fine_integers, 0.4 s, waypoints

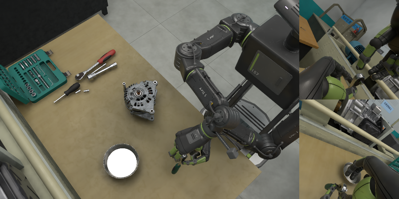R 574 26 1007, 6 -1 -100, 93 -37 6, 37, tips 15 22 124, 23 74 125, 6 73 125, -10 40 66, -22 39 60. L 574 26 948, 96 -26 -6, -26 -96 -10, 0, tips 17 -36 124, 18 -57 125, 7 -45 63, -10 -43 56, -22 -42 51. Camera 855 181 1968, -30 -37 -88, -76 65 -1
57428,2555,100731,25657,17387,740,3670,1509,2201,12383,2345,7420,12490,622,7323,12468,-976,4005,6630,-2171,3892,5982,57382,2552,94848,21676,-3986,20786,49,1730,-3578,12393,1788,-5744,12512,655,-4510,6267,-1044,-4341,5616,-2203,-4229,5076

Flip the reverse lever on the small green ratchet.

57274,2379,98650,25390,18197,1113,3192,1473,2203,12443,2346,7100,12544,622,7109,12524,-978,4005,6538,-2115,3892,5983,57375,2510,94881,21673,-3999,20799,0,2013,-5475,11696,1951,-3931,11712,652,-4515,6264,-1018,-4281,5594,-2156,-4196,5121
